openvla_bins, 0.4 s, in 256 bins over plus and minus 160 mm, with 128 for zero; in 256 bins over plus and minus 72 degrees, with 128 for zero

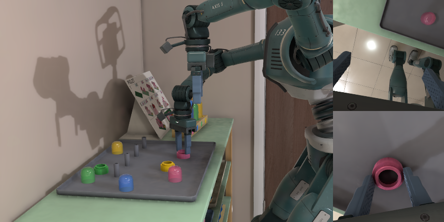R 62 142 1576, 3 98 19, -54 -15 83, 45. L 85 -42 1152, 3 98 19, 12 -19 98, 110. Base. Camera 468, -3 -98 -19

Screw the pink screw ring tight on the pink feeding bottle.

128 123 129 128 129 128 69 128 128 128 128 128 128 255 128 128 128
